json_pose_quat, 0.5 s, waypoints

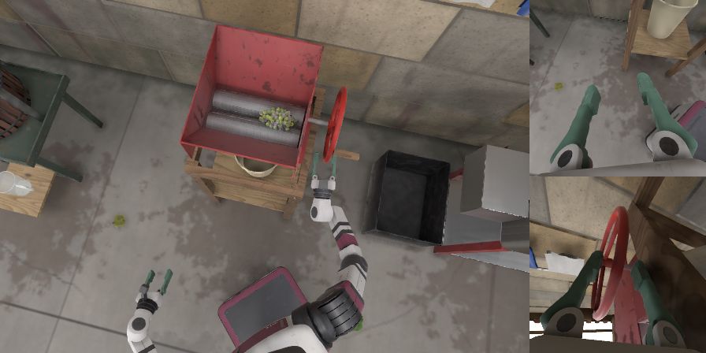R 475 -513 689, 79 -58 22, 61 78 -12, 46. L 439 243 569, 61 -51 -60, -46 -85 25, 60. Camera 267 -126 1916, 21 -12 -97, -53 -85 -1
{"right": {"position": [0.475, -0.513, 0.689], "rotation": [0.725, 0.158, 0.605, -0.288], "gripper": 0.046}, "left": {"position": [0.439, 0.243, 0.569], "rotation": [0.219, 0.878, -0.167, 0.391], "gripper": 0.060}}

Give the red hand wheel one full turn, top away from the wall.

{"right": {"position": [0.437, -0.484, 0.699], "rotation": [0.706, 0.171, 0.632, -0.272]}, "left": {"position": [0.440, 0.243, 0.568], "rotation": [0.219, 0.879, -0.166, 0.391]}}
